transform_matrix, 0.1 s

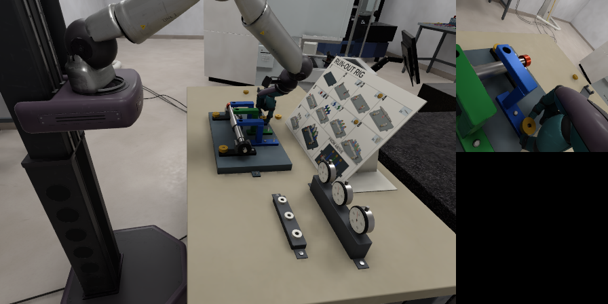R 579 91 914, -1 -1 -100, -34 94 -1, 15, tips 15 26 125, 15 67 125, 7 44 75, -9 40 68, -20 39 62. Base. Camera 241 -740 1331, 20 81 -55, 98 -22 4
matrix: -0.939 -0.344 -0.007 0.579 -0.344 0.939 -0.010 0.091 0.010 -0.008 -1.000 0.914; gripper: 0.015; thumb: 0.015 0.026 0.125; index: 0.015 0.067 0.125; middle: 0.007 0.044 0.075; ring: -0.009 0.040 0.068; little: -0.020 0.039 0.062
base: 0.000 0.000 0.000

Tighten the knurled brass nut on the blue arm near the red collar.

matrix: -0.939 -0.344 -0.006 0.579 -0.344 0.939 -0.011 0.092 0.010 -0.008 -1.000 0.914; gripper: 0.018; thumb: 0.009 0.024 0.125; index: 0.021 0.068 0.125; ring: -0.009 0.040 0.067; little: -0.020 0.039 0.061
